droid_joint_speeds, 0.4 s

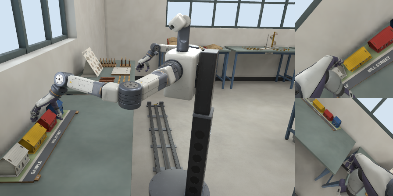R joints 28 91 -21 127 93 -58 3, 431 -319 214, -1 0 -100, 83 56 0, 24, tips 16 19 106, 17 74 107, 6 43 74, -9 40 66, -21 39 59. L joints 67 82 -62 86 68 -63 28, 550 597 188, -2 3 -100, -92 -39 0, 96, tips 15 12 123, 21 -106 124, 4 -107 125, -13 -107 121, -28 -104 102. Torso joints 691. Base. Camera -237 1339 673, 33 -87 -36, -93 -36 2

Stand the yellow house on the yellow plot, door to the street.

done
